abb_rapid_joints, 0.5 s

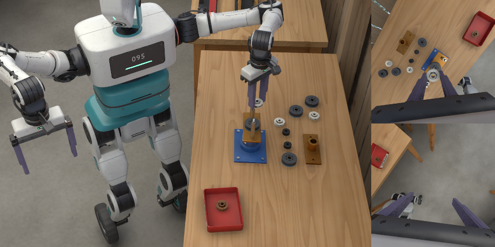R joints -31 138 40 66 127 -104 10, 472 -407 1193, 0 0 -100, 0 -100 0, 128. L joints 112 65 -90 107 -76 106 56, 410 328 1051, 1 1 -100, 20 -98 -1, 40. Torso joints 346. Camera 1532 -491 2301, -64 31 -70, 45 89 -2
T_ROB_R: MoveAbsJ [-30.9,137.8,40.5,65.8,127.2,-104.2,9.7], vmax, fine, tool0;
T_ROB_R: g_MoveTo 128.0;
T_ROB_L: MoveAbsJ [111.6,64.8,-90.4,107.4,-75.9,105.5,55.8], vmax, fine, tool0;
T_ROB_L: g_MoveTo 40.0;
Set_torso [346.0];

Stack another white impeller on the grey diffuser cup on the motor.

T_ROB_R: MoveAbsJ [-31.0,137.8,40.4,65.8,127.2,-104.1,9.7], vmax, fine, tool0;
T_ROB_L: MoveAbsJ [108.4,65.2,-91.3,110.3,-77.7,101.6,57.6], vmax, fine, tool0;
T_ROB_L: g_MoveTo 35.6;
